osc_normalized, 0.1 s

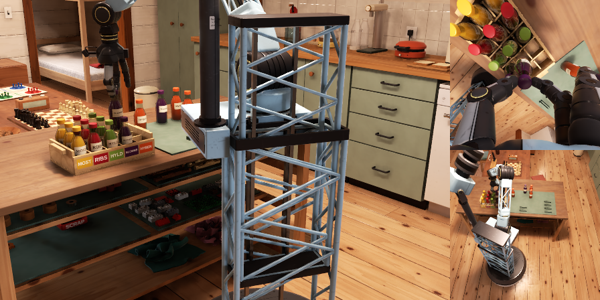R 557 402 1055, 7 -2 -100, 93 -35 7, 23, tips 0 -25 176, 30 108 170, 0 21 178, -30 95 177. Base. Camera -1354 562 1464, 90 -28 -33, -30 -96 0

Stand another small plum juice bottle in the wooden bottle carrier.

[0.002, 0.002, -0.053, 0.000, 0.000, 0.000, 0.90, 0.000, 0.000, 0.000, 0.000, 0.000, 0.000, 0.000, 0.000, 0.000, 0.000, 0.000, 0.000, 0.000, 0.000, 0.000]
